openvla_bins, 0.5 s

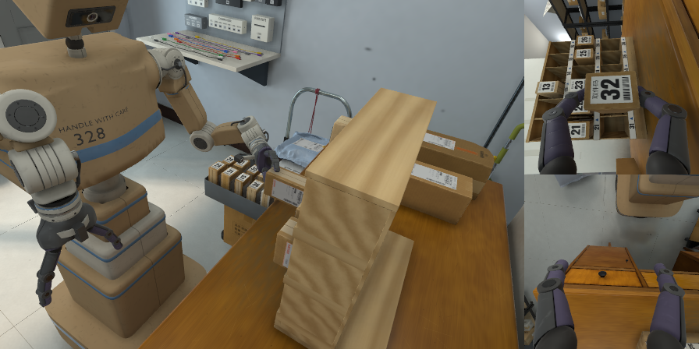R -334 177 582, -9 81 58, 50 -47 73, 126, tips 0 -74 146, 0 74 147. L 34 16 838, 26 58 -77, -8 81 58, 64, tips 0 41 146, 0 -40 146. Base. Camera 915, 8 -81 -58

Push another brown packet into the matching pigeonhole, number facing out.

128 128 128 128 128 128 255 128 128 128 128 128 128 186 153 104 128 128 128 100 128 128 128 128 128 128 128 128 128
